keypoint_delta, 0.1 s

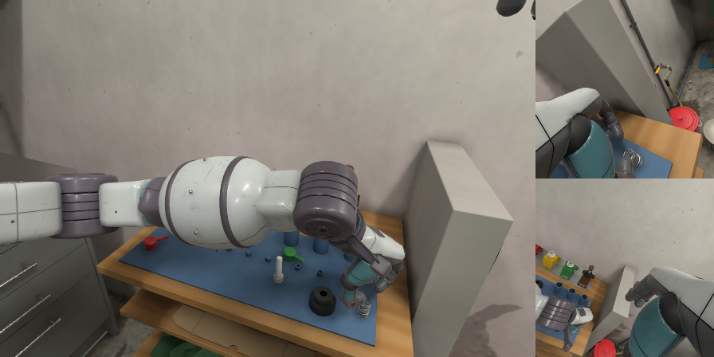R 174 -37 209, 0 100 0, 46 0 89, 119, tips 21 -14 152, 30 130 154, 6 130 155. L 191 418 375, 0 100 0, -85 -1 -53, 17, tips 24 -32 133, 25 -84 136, 9 -55 92. Camera 472, 1 44 90, 100 -2 0

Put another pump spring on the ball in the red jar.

R500500500t500500500i500500500 L499508500497500498504500503t500500500i500500500m500500500
